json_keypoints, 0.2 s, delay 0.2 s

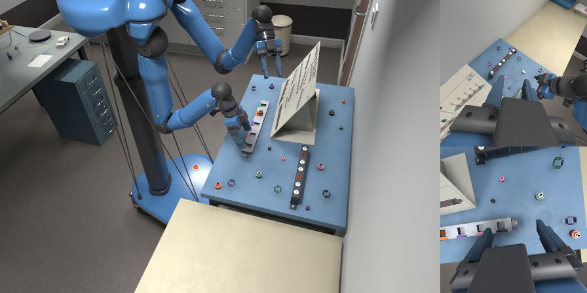R 400 -282 163, 38 -7 -92, -20 -98 -1, 94. L 499 -181 388, 20 -72 -66, -96 -27 0, 40. Base. Camera 418 -1235 1067, -9 70 -71, 100 8 -4
{"right": {"points": [354.4, -273.6, 274.1, 411.4, -226.4, 163.7, 388.7, -338.1, 163.1]}, "left": {"points": [475.0, -94.6, 467.3, 470.3, -189.0, 387.5, 528.5, -172.8, 387.7]}, "base": [0.0, 0.0, 0.000]}

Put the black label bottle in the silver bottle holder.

{"right": {"points": [354.5, -271.8, 274.5, 411.5, -224.8, 164.1, 388.7, -336.5, 163.6]}, "left": {"points": [475.0, -92.5, 467.5, 470.3, -187.1, 387.8, 528.5, -170.9, 388.0]}, "base": [-1.5, -31.6, 0.040]}
